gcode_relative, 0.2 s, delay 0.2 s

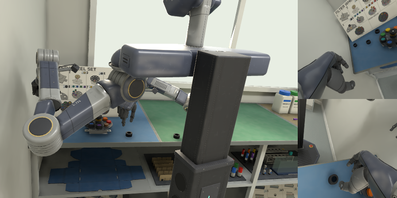R 406 39 82, 1 0 -100, -53 85 0, 32, tips 15 14 124, 14 79 125, 7 44 74, -10 40 66, -22 40 59. L 373 419 216, 0 1 -100, -100 0 0, 26, tips 15 -18 125, 15 -75 125, 7 -43 74, -10 -40 66, -22 -39 60. Base. Camera -666 556 613, 82 -48 -32, -47 -88 11

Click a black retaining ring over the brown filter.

T1 G91 G1 X-16.1 Y-50.1 Z-5.7 A0.0 B0.0 C-4.6 S32.1
